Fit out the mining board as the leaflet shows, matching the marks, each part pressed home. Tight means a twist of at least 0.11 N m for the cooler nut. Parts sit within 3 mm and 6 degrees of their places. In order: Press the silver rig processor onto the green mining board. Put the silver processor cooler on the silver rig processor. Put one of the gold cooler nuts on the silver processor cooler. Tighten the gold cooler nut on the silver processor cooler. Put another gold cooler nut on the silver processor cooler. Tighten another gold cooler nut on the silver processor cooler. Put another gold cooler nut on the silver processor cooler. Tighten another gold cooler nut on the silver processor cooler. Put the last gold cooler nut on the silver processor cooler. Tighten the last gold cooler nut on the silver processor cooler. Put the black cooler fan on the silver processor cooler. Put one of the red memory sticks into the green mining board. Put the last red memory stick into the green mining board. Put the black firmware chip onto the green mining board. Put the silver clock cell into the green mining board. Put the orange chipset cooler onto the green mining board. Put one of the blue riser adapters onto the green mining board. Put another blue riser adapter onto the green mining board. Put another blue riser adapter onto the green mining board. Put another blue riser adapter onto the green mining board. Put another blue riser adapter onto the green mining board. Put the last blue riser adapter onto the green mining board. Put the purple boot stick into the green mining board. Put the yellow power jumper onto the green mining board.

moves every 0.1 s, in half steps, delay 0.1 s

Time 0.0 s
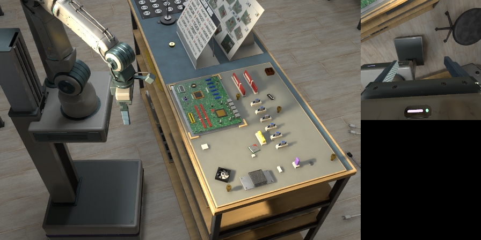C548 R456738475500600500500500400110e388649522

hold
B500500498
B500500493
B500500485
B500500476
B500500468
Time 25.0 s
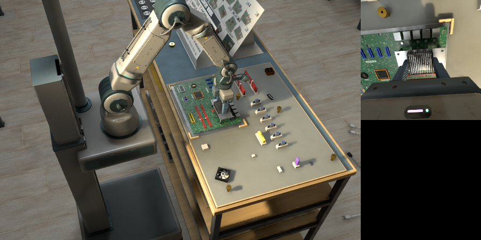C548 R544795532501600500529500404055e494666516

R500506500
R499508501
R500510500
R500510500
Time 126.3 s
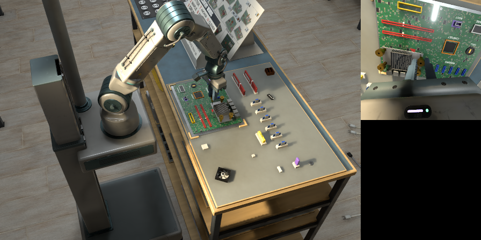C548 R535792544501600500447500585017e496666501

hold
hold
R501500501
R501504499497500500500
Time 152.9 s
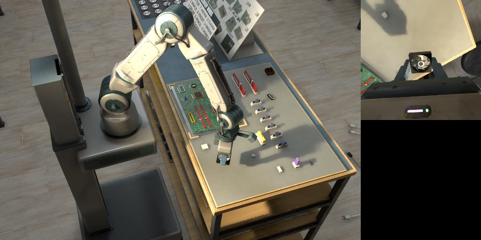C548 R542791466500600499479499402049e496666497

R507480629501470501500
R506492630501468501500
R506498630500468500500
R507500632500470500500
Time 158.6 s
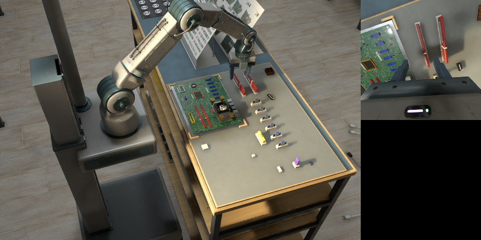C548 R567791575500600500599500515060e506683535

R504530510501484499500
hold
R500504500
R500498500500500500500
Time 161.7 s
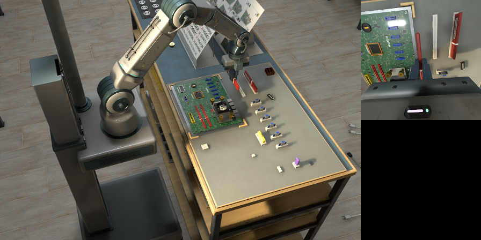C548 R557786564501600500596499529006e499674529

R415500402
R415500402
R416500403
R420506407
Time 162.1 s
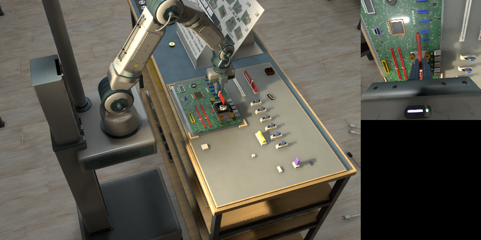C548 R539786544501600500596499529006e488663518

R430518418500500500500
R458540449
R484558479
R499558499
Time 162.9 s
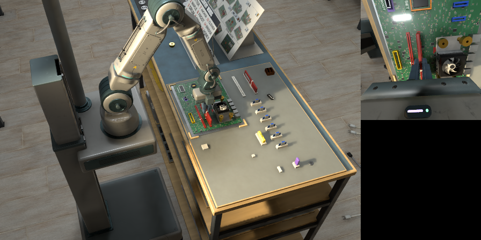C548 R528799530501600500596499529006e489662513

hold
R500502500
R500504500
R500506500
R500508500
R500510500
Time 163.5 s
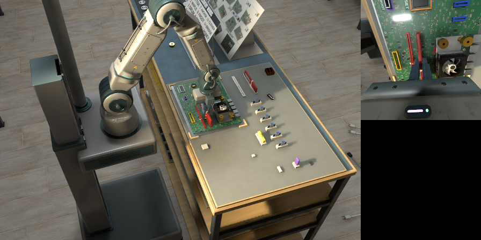C548 R528800530501600500596499529006e490663514

R501514501
R500516500
R500518500
R500520500500500500500
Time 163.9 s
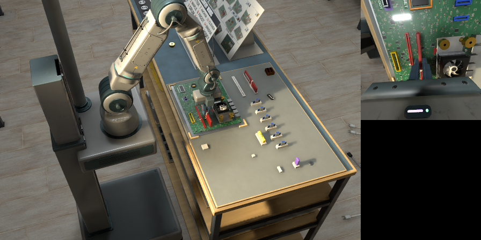C548 R528801530501600500596499529006e491664514

R500522500
R500516500
R500510500
R500504500
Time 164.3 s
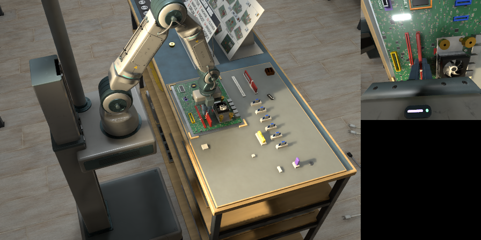C548 R528801530501600500596499529006e492664514

R500498500
R500496500
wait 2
R500500500
hold
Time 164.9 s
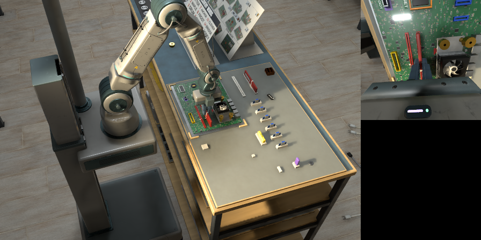C548 R528801530501600500596499529006e491664514

hold
hold
R500500500500500500511
hold
hold
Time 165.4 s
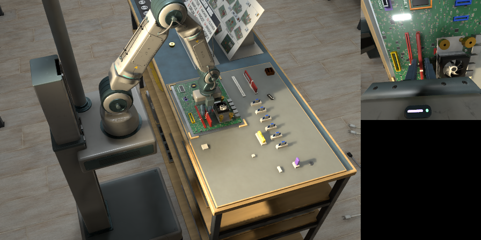C548 R528801530501600500596499529017e491664514

hold
R500492500
R500472500
R505450506
R519436518
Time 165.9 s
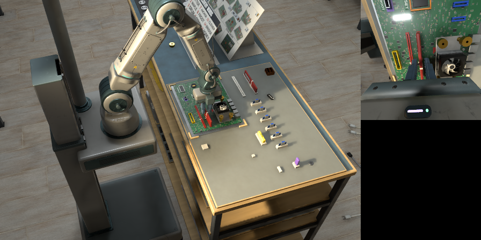C548 R528796530501600500596499529017e487661513

R541440539
R567464564
R587488583
R595500592
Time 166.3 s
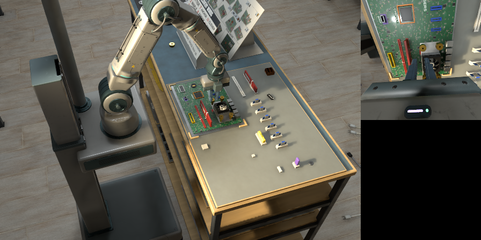C548 R538788539501600500596499529017e485660514

R595500592
R594500590
R594502590
R594502590
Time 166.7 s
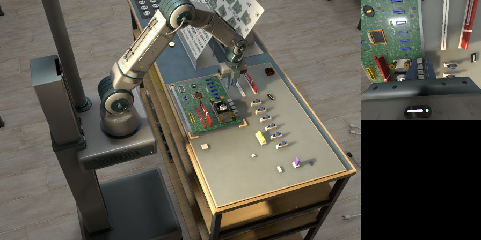C548 R557788558500600500596500529017e498670523

R594500588
R591502585
R580510576
R560528559
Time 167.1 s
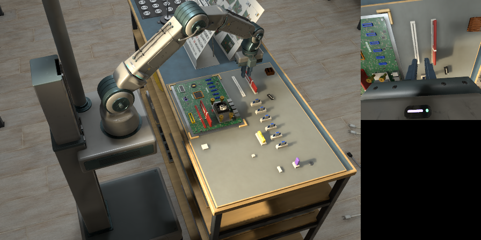C548 R576788576500600500596500529017e509686533

R539538537
R518540516
R506530503
hold
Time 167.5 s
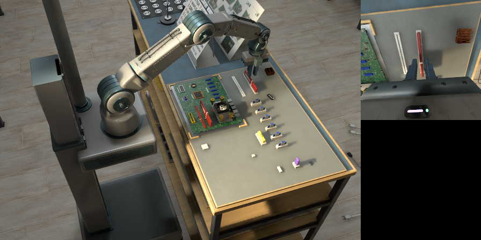C548 R583795583500600500596500529017e516699539

R501504499
hold
hold
R499514499
R499526499
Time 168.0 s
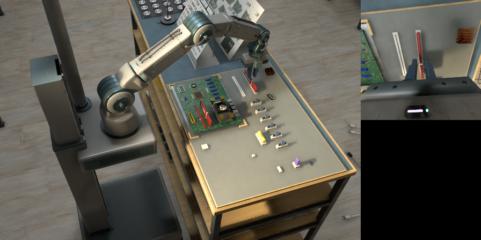C548 R583797583501600500596499529017e516699539

R500534497
R501530499500498500500
R500524500
R500516500
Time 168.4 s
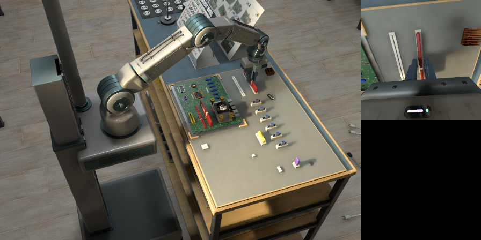C548 R583804583501600500595499530017e518703540

R500506500
hold
hold
R500500500500500500483
hold
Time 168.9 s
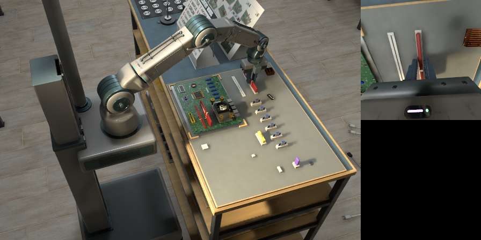C548 R583805583501600500595499530017e518703540

hold
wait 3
R500480500
R499458499
R493430493
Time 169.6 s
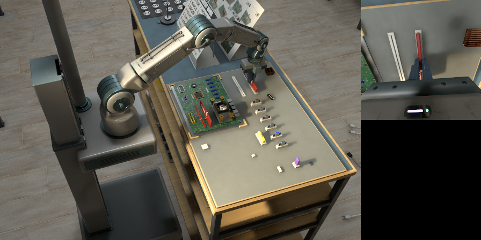C548 R583804583501600500596499530006e518703540

R479418484e468438486
R452426460
R424448434
R409474415
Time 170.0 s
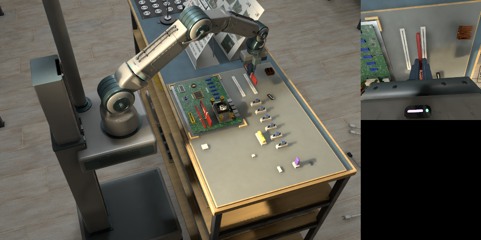C548 R578789579501600500595499530006e511690536

R405490414
R402500414
R402500414
R402500414
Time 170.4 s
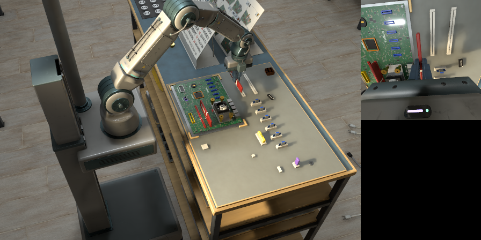C548 R559786562501600500596499530006e499672525

R403500415
R403500415
R405500414
R409508418
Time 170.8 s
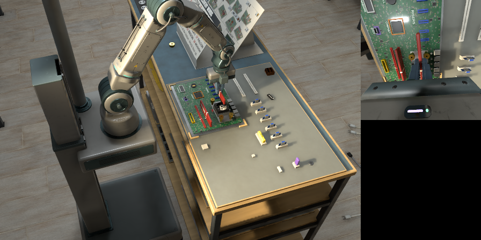C548 R539786544501600500595499530006e487661516

R417520427
R444542451
R471556475
R492554491
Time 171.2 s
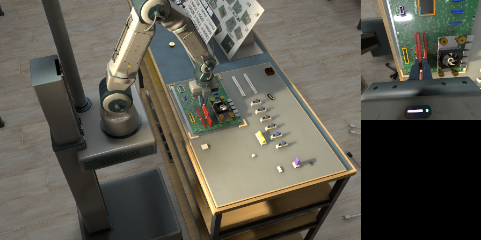C548 R522792529501600500596499530006e482658511

R497540497
R499520499
hold
hold
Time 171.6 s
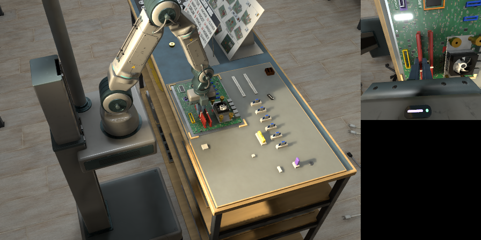C548 R522799528501600500595499530006e487661512

hold
R500502500
R500506500
R500508500500502500500
R500508500
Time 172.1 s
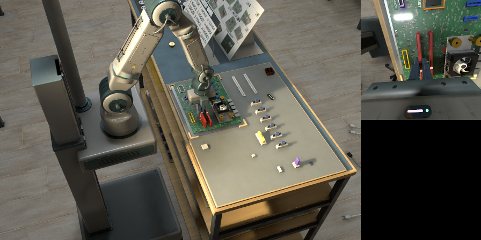C548 R522799528501600500595499530006e487661512

R500510500
R500514500
R500516500
R500518500
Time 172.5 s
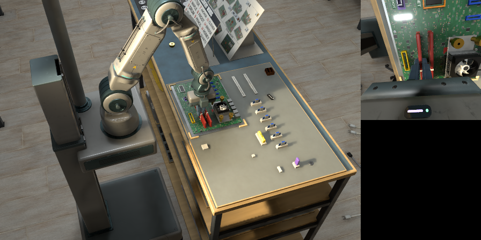C548 R522801528501600500596499529006e489662513

R500522500
R500522500
R500516500
R500510500
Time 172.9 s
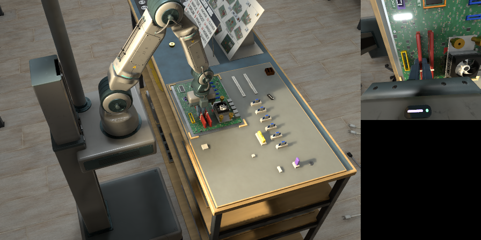C548 R522801528501600500596499529006e489662514

R500504500
R500498500
R500496500
hold
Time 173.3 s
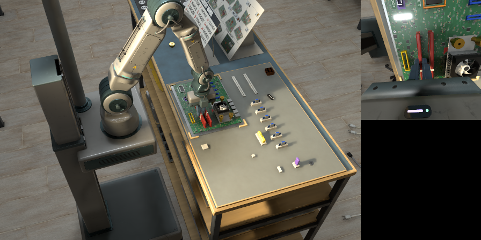C548 R522801528501600500596499529006e489662513

hold
R500500500500500500500
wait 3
R500500500500500500510
R500500500500500500509
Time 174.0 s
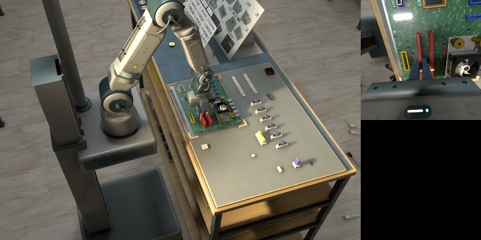C548 R522801528501600500596499529016e489662513

hold
hold
R500492500
R500472500
R507450502
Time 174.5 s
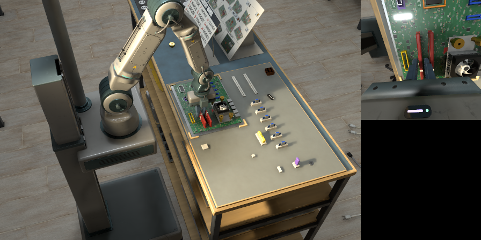C548 R522801528501600500596499529015e488662513

R525436510500498500500
R554440521500496500500
R590464536501494501500
R614488545501492501500
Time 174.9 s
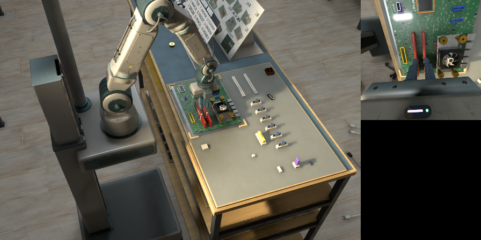C548 R529788531501600500595499531015e483659510

R625500548500492500500
R623502548499492499500
R623500548500490500500
R624502546501490499500
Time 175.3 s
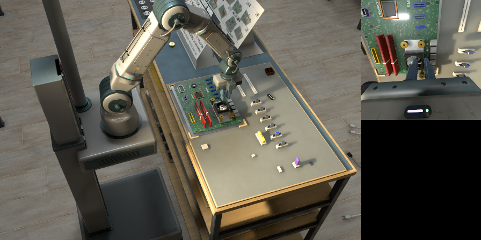C548 R551788539500600500594500535015e495666514

R624502546501490499500
R623500548500490497500
R624500549499490499500
R623506548499492499500
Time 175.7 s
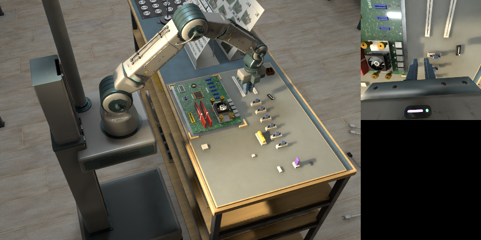C548 R576788549500600500591500542015e510680518

R616520546501494499500
R596536537501494499500
R561556522
R528562513
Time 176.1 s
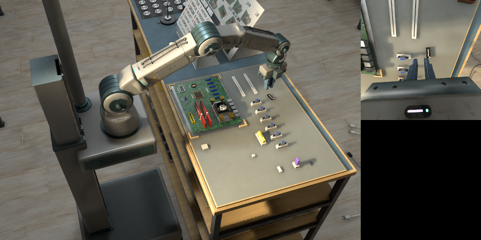C548 R601793559500600499588501547015e526708525

R508552503
R503534500
hold
R500504500
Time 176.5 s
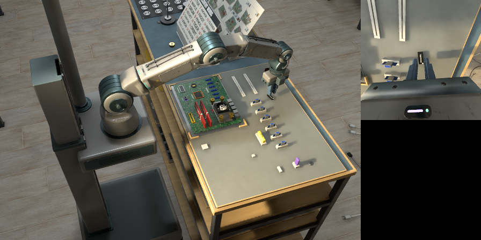C548 R603802560500600499588500547015e527713526

hold
hold
R500500500500498500512
hold
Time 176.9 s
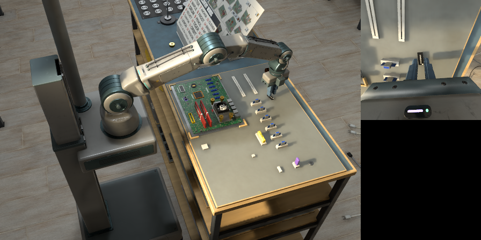C548 R603803560501600499588500547015e527713526

hold
hold
R499502499
R499510499
R499516499501502499500
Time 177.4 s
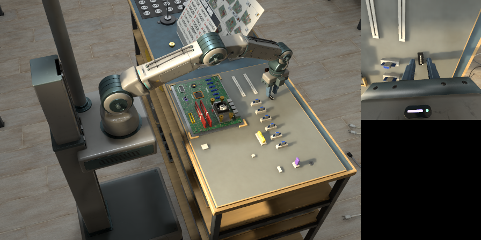C548 R603803560501600499588500548027e527713526

R500520500
R500516500
R500512500
R500506500
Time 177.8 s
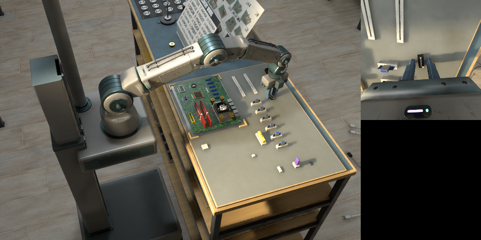C548 R603807560501600500588499547027e528714526

R500502500
R500502500
hold
R500500500
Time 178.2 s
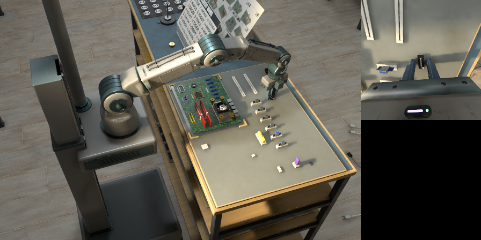C548 R603808560501600500588499547027e528714526

hold
hold
R500500500500500500481
hold
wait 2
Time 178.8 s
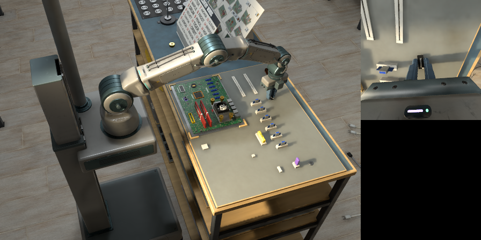C548 R603807560501600500588499547014e528714526

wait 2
R497478500500508500500
R490458501500520500500
R467444503500540500500
R442446507499556501500
R422456509499568501500e445408520
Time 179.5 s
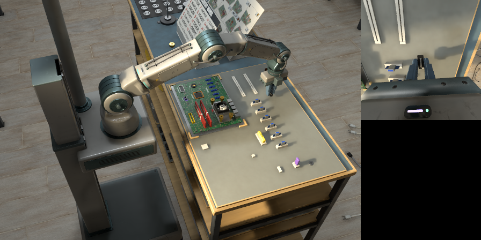C548 R600801560501600500594499534014e525707526

R409474510500576500500e439414526
R409490510500580500500e441428527
R413496509500580500500e445442526
R416498509500580503500e448452529
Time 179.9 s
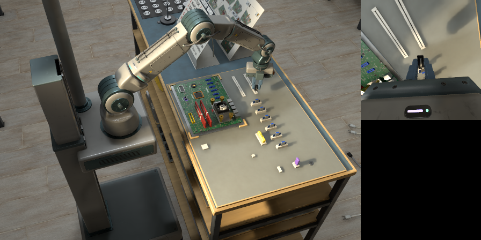C548 R583795562502600500598498483014e513690531

R419500509500580503500
R422500509500580500500
R423500508500580500500
R423498508500580500500
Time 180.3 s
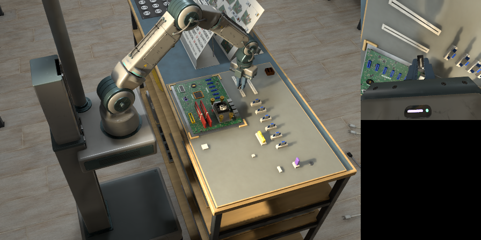C548 R566795564501600500574499432014e502681537

R423498508500578500500
R425500510500578500500
R426500508501580501500
R426500508501580501500
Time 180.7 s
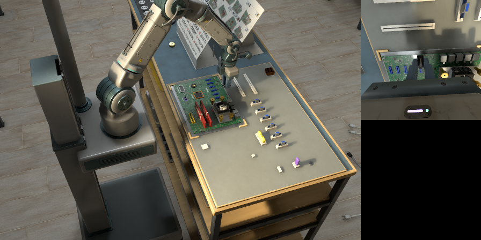C548 R550794566502600500526499403014e491674542

R423500508499580501500
R419500509499580501500
R416500509500580500500
R416498509500580500500
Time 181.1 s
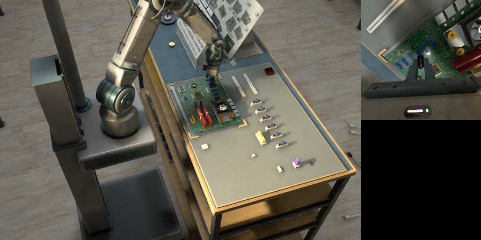C548 R534794567501600500469500405014e480670547

R412498510500580500500
R409500510500578500500
R408504509500572500500
R418514508500562500500
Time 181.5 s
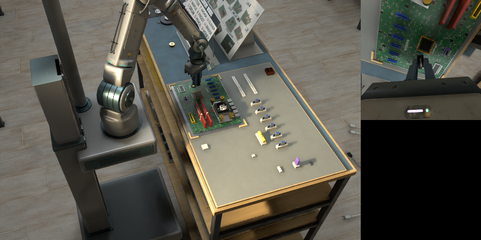C548 R516794569501600500423501436014e466666549

R433526507500550500500
R462532505500534500500
R483532502500518500500
R497520500
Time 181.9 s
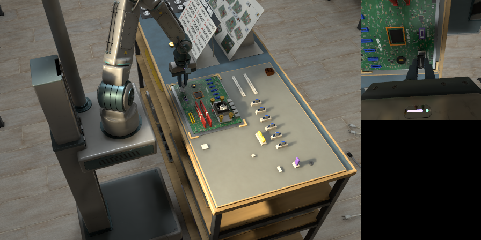C548 R502799571501600500405501468014e458666553

hold
R500500500
hold
hold
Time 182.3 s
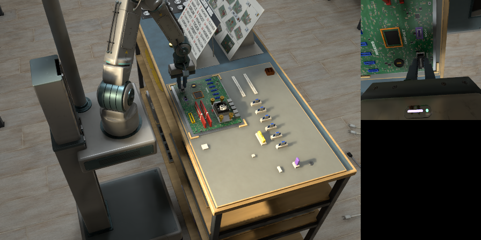C548 R502801571501600500404501471014e459667554

R500502500501500501500
R499506501
R500508500500500503500
R500510500
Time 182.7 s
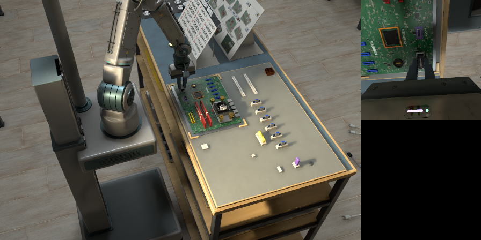C548 R502802571500600501404501471014e460667554

R500510500
R500512500
R500514500
R500520500
